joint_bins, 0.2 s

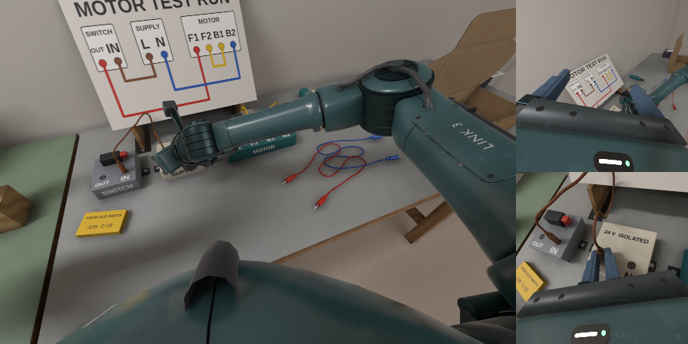R joints 88 6 -107 89 -140 42 69, 531 150 61, 56 52 -64, 68 -73 1, 11. L joints 52 52 23 139 -97 88 2, 354 257 460, 87 -49 -7, -47 -77 -42, 110. Torso joints 375. Base. Head -9 49. Camera 107 -11 450, 65 -10 -75, -15 -99 0

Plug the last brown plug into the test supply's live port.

128 128 128 127 128 128 128 60 128 128 128 128 128 128 127 255 128 128 128 128 128 128
